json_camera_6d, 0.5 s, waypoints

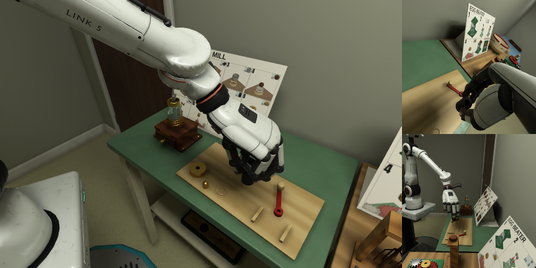R 112 83 508, 4 79 61, 95 15 -26, 22, tips 21 45 176, 34 90 178, 9 87 177, -15 60 80, -31 59 72. Base. Camera 513, -2 -79 -61
{"arm": {"position": [0.112, 0.083, 0.508], "rotation": [0.302, -0.587, 0.751, 0.953, 0.154, -0.262], "gripper": 0.022, "thumb": [0.021, 0.045, 0.176], "index": [0.034, 0.090, 0.178], "middle": [0.009, 0.087, 0.177], "ring": [-0.015, 0.060, 0.080], "little": [-0.031, 0.059, 0.072]}, "base": [0.000, 0.000, 0.000]}

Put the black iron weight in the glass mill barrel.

{"arm": {"position": [0.036, -0.025, 0.554], "rotation": [0.174, -0.607, 0.776, 0.984, 0.089, -0.151], "gripper": 0.007, "thumb": [0.024, 0.068, 0.168], "index": [0.032, 0.076, 0.174], "middle": [0.009, 0.077, 0.173], "ring": [-0.015, 0.061, 0.079], "little": [-0.030, 0.059, 0.073]}, "base": [0.000, 0.000, 0.000]}
